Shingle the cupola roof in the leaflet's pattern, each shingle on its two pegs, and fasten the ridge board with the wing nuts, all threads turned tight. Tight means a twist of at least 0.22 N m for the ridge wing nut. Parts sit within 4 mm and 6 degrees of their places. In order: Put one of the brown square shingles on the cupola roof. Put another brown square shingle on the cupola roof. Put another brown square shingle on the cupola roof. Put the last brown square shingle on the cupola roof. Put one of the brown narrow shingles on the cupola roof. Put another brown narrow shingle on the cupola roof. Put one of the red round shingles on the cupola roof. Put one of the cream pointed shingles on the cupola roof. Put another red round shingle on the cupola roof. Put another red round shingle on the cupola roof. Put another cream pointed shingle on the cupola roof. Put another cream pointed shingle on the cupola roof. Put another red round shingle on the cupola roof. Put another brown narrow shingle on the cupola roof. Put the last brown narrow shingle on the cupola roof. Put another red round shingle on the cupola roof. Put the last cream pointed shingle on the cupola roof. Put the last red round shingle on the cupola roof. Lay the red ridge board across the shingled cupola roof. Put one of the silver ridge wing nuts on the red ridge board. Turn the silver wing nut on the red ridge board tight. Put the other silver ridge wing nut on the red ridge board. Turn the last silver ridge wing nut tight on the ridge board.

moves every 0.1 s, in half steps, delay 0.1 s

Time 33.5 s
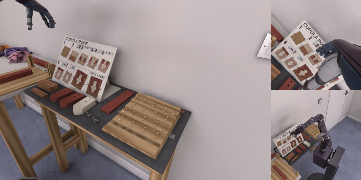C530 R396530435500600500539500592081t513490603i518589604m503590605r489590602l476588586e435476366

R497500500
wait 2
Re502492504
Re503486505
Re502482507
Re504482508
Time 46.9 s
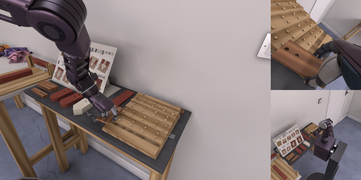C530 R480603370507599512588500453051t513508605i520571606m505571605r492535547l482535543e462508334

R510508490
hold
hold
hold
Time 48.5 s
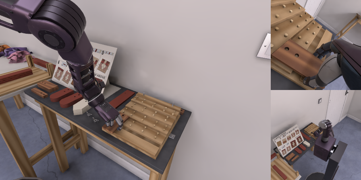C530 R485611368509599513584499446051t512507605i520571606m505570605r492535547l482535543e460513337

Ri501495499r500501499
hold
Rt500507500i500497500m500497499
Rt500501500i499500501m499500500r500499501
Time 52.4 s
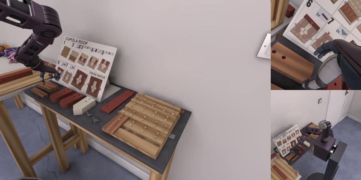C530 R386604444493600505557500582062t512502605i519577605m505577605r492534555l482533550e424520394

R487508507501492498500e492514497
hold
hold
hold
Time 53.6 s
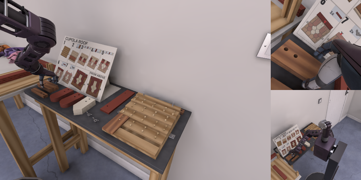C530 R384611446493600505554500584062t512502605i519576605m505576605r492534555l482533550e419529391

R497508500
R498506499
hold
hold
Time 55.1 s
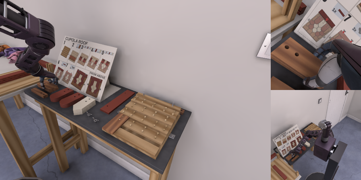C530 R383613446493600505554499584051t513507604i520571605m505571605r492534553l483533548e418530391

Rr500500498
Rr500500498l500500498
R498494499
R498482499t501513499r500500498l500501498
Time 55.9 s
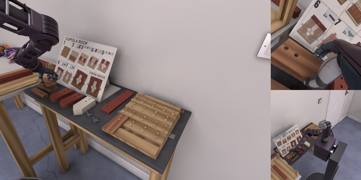C530 R385604444493600506557499582051t512507604i520570605m505570605r492534549l482534544e422527391

R564468428498532499500e561482464
R572486422497534498500e554472474
R575496421497534498500i499492499r499501499l500501499e541452494
R576500423497534498500e533440503
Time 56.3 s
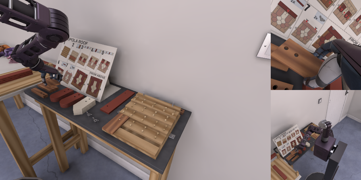C530 R399599429495600506574500567051t512507604i520570605m505570605r492535547l482534543e434521385

R578500424497534498500e531444499
R581500423497534498500e534456486
R582500425497536498500e539466473
R582500427496534499500e542478459
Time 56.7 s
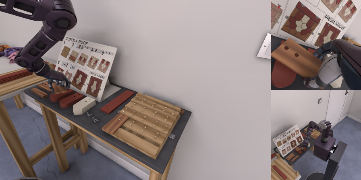C530 R415599414498600505588500548051t512507604i520570605m505570605r491535547l482535542e441511384

R582500427494534498500e548484446
R583498430497534498500e549492431
R584498432497534498500e550496417
R586500433496534499500e548504400
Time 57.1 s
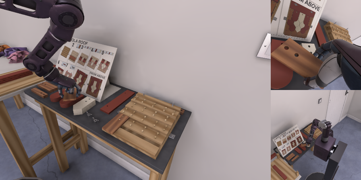C530 R433599399499600503597500525051t512507604i520570605m505570605r491535547l482535542e451507373

R589500435496534499500e542502398
R588500437498534499500e533498404
R587498438498534499500e525490413
R591498439498534499500
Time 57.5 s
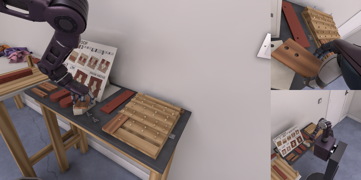C530 R452599385500600501600500500051t512507604i520570605m505570605r491535547l482535542e459507353

R591498442498534499500
R593498443497534500500t502513500r500501500
R592498445497534500500
R595500447497534500500
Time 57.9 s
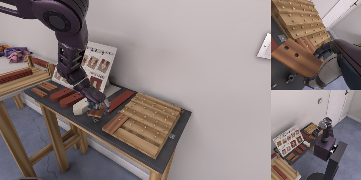C530 R471599373500600499597500476051t513507605i520570605m505570605r491536547l482535542e462504339

R594508449497532500500
R591520452497532500500
R578526462498530499500
R555524475498522499500
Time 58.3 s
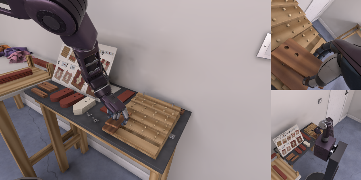C530 R491602363498600498589501454051t513507605i520570605m505570605r491536547l482535542e463504334

R528516487498514499500
R511506496
hold
hold
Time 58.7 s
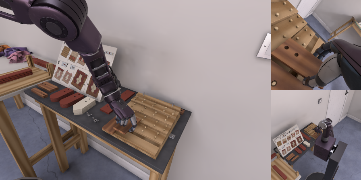C530 R497605360498600497584500446051t513507605i520570605m505570605r491536547l482535542e462507336

hold
R498500496501498498500t500514499i499493500m500495500
R498504496
R498504496503498500500
R498504499
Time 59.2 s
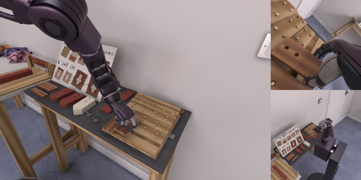C530 R497605360499600498585500447051t513507605i520570605m505570605r491536547l482535542e462507336

R498508499
R497512500
R497512500
R497508500
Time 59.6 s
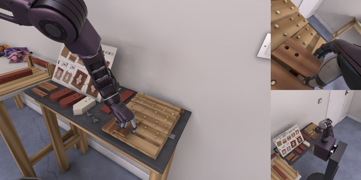C530 R497607359499600499585500447051t513507605i520570605m505570605r491536547l482535542e462508336

R497504500
R497502500
hold
hold
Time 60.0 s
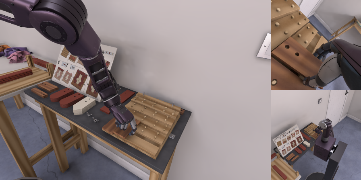C530 R497609359499600499585500447051t513507605i520570605m505570605r491536547l482535542e461509337

hold
Rt500507500i500496500m500497500
Rt499500500i500499500m500499500
Rt500498500i500502500m500502500
Rt500496500i500504500m500504500
Rt500496500i500505500m500505500
Rt500498500i500504500m500505500r500500501l500500501
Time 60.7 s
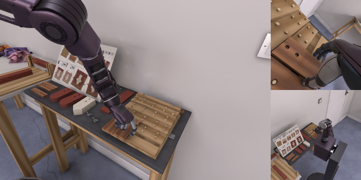C530 R497609359499600499585500447057t512504605i520573606m505573606r491536547l482535542e461509337

Rr500499504l500499503
Rr500499503l501498505
Ri500501500r500498505l500499503
Rr500500503l501498503
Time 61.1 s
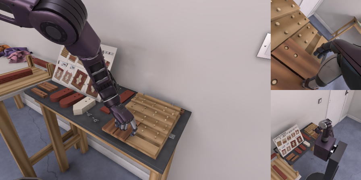C530 R497609359499600499585500447062t512502605i520576606m505577606r492535550l482534546e461509337

R497494500r500501503l501499503
R497482500r500500502
R491474505500496500500
R476472517501488498500l500500501
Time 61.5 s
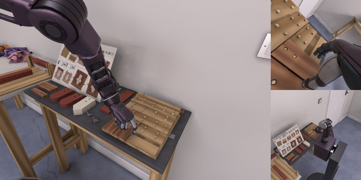C530 R497607360499600499585500447062t512502605i520577606m505577606r492535554l483533549e462508336

R453480534501480498500r500499501
R431490552501472498500
R414498564501466498500
R407500569503464500500
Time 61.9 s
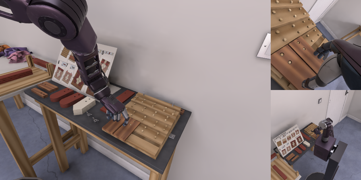C530 R486603368500600500592500462062t512502605i520577606m505577606r492534555l482533550e462506335

R403500571503464500500
R403500571503466500500
R406500571503466500500
R406500571502464501500e485520554
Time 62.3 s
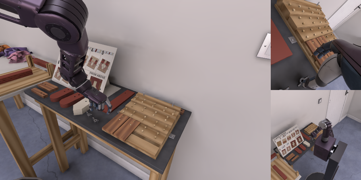C530 R467604383501600502599500487062t512502605i520577606m505577606r492534555l482533550e461510342

R406500568502464501500e483518558
R404498570503464500500e478518564
R406498571503464500500
R405500573502464501500e468516569
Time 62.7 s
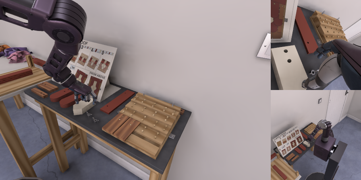C530 R447603397500600503599500513062t512502605i520577606m505577606r492534555l482533550e457514354

R406500568502464501500e466512570
R407500569504464501500e462512567
R406500571504464501500e458514563
R406500571502466501500e455512561
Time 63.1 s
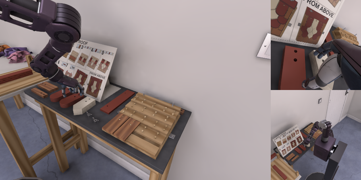C530 R428604412499600505593500538062t512502605i520577606m505577606r492534555l482533550e450517369

R404498570502466501500e451510559
R406498568502464501500e448510556
R404498570503464502500e445508554
R404498570503464502500e442506551
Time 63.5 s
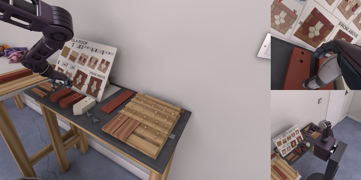C530 R409604427497600505580500560062t512502605i520577606m505577606r492534555l482533550e439520381

R406500571503464502500
R408506568502464501500
R419512558502468501500
R442516541502476501500
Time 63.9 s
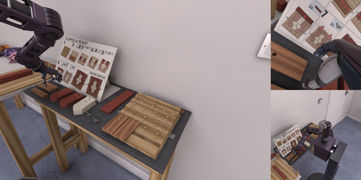C530 R389605441494600505562500578062t512502605i520577606m505577606r492534555l482533550e426522391

R466514524502484501500e478520503
R485508509
R497502500502498501500
hold
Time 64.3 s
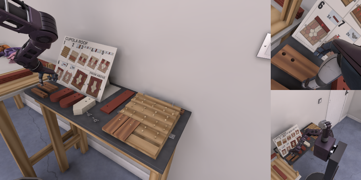C530 R383607446493600504554500584062t512502605i520577606m505577606r492534555l482533550e420525393

hold
R497514498t500499500
R497528498t500504500i500498500m500497499
R497530498t500499500i500501500m500500499e488530486
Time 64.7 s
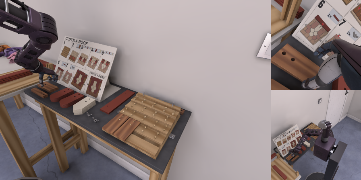C530 R383609446493600505554500584062t512502605i520577606m505577606r492534555l482533550e420526393

R498522499t500504500i500498500m500498500e492528484
R500516497t500499500i500501500m500501501
R498512499
R497508500i500501500m500501500
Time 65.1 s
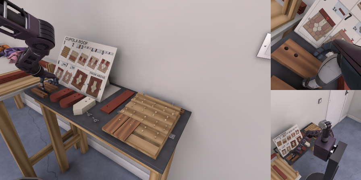C530 R383613446493600505554500584059t513504605i520576606m505576606r492534555l482533550e418531390

R497506500
hold
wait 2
R498500499t500508500i500491500m500495500
hold
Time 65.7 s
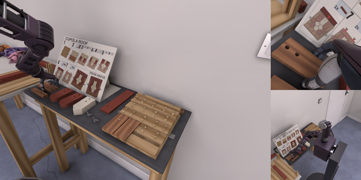C530 R383615446493600505554500584061t512503605i520577606m505576605r492534555l482533550e418532390

Rt500503500i500496500m500495500
Rt500497500i500502500m500495500
Rt500501500i500499500m500499500
Rt501508500i500497500m500498500r500500499l500500499
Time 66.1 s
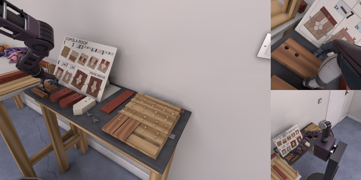C530 R383615446493600505554500584054t512505605i520572606m505571606r492534555l482533550e418532390

Rt501514499i500494500m500497499r500500497l500500498
Rm500496499l501500498
Ri499493500m500494499l501500498
Ri499492499m500493499r500500498l501501498
Rt500511499r500500498
Rr500500498l500500498
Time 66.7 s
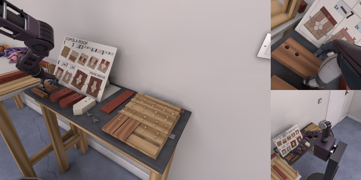C530 R383615446493600505554500584051t513508605i520571605m505571605r492534551l483533547e418532390

R498492499
R498482499t501513499i500494500m500495499r500500498l500500498
R505464494500504500500
R514444483498508499500
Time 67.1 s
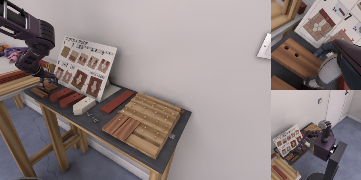C530 R383612446493600505554500584051t512507605i520570605m505571605r492534549l482533545e418531390

R530436465498516499500e552464492
R552444444498524499500r500501499l500501499e563468478
R568460426498530499500e567480461
R575478421498530499500e561480459
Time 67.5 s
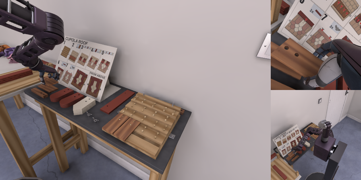C530 R392600437494600505565500576051t512508605i520571605m506571605r492534548l482534544e429525388

R577492421497532498500e549460480
R579500422497532498500r499501499l500501499e539444495
R581500423497532498500e536446493
R583500423497532498500e538454481
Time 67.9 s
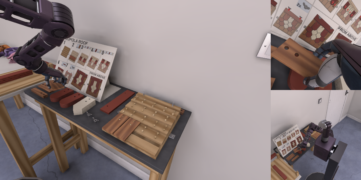C530 R408599421496600505580500560051t512508605i520571605m506571605r492535547l482535543e440517383

R585500424497532498500e540470465
R585500424497532498500e544478451
R585500424496534499500
R584500429496532499500
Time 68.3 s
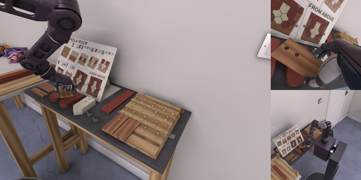C530 R426599405498600505592500540051t512508605i520571605m506571605r491535547l482535543e448510376

R586500430497532498500e545502408
R586498433497532498500e541502400
R588498434497532498500e534498399
R589500435497530498500
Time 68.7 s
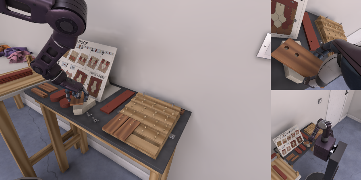C530 R444599391499600502598500518051t512508605i520571605m506571605r491535547l482535543e458509358

R589500435498530499500
R589498438497532500500
R591498439497532500500
R593498441498532499500
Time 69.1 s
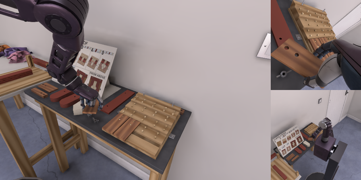C530 R463599378500600501600500495051t512508605i520571605m506571605r491535547l482535543e462506341

R593498443498530499500
R593498443497532500500
R594498445497532500500
R595500447497530500500
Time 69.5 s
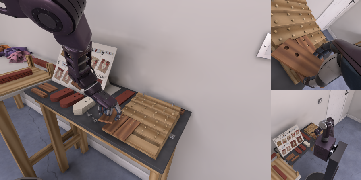C530 R483599366499600499596501473051t512508605i520571605m506571605r491535547l482535543e463503331

R595508450497530500500
R592520451497530498500
R578526459498526499500
R557524473498520499500
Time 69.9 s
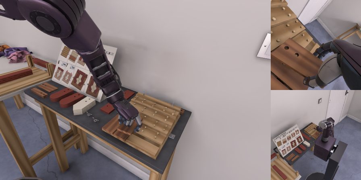C530 R503602355499600498588500453051t512508605i520571605m506571605r491535547l482535543e463504330

R532516485498512499500
R511506496498506499500
R500500500
hold
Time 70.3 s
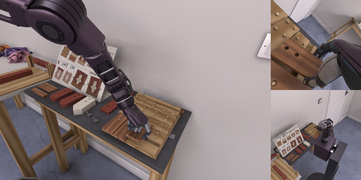C530 R509605352498600497584500446051t512508605i520571605m506571605r491535547l482535543e462508334

hold
R498504499501500498500
R498510499
R498512499
R497510500
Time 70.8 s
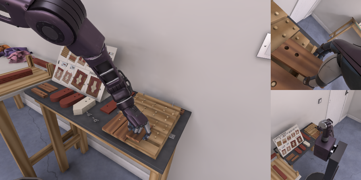C530 R509606352499600498584500446051t512508605i520571605m506571605r491535547l482535543e461509334

R497508500
R497506500
R497504500
R497502500
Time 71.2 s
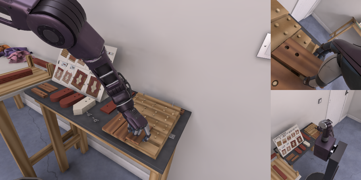C530 R509608352499600498584500446051t512508605i520571605m506571605r491535547l482535543e461511335

hold
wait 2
Rt501506500i499497500m500497500
Rt499500500i500499500m500499500
Rt500498500i500502500m500502500
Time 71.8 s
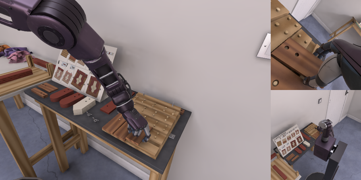C530 R509609352499600498584500446051t513507605i520571605m506571605r491535547l482535543e461511336

Rt500496500i500504500m500504500
Rt500496500i500505500m500505500
Rr500500501l500500501
Rr500500503l500499503
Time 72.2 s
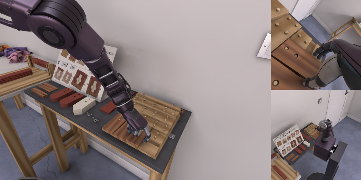C530 R509609352499600498584500446059t513504605i520575605m506575605r491535547l482535543e461511336

Rr500499503
Rr500499506l501498504
Rl500499502
R497494500
